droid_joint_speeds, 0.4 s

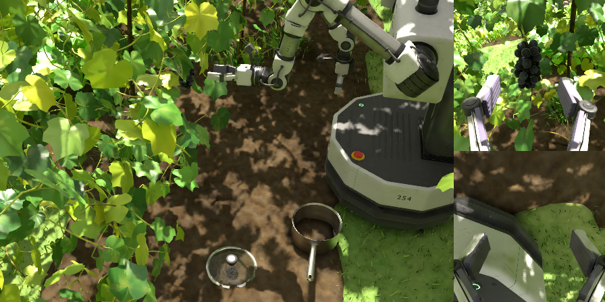R joints 103 2 142 0 40 0, 268 -252 262, 0 1 -100, -4 -100 -1, 96. L joints 126 -12 115 10 76 -11, 695 195 568, 100 1 -5, -1 -96 -27, 72. Torso joints 175. Camera 326 1671 1603, 16 -72 -67, -98 -22 0

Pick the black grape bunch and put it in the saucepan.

[0.00, 0.00, 0.00, 0.00, 0.00, 0.00, 0.00, -0.01, 0.02, -0.10, -0.01, -0.07, -0.04, 0.25, 0.000]
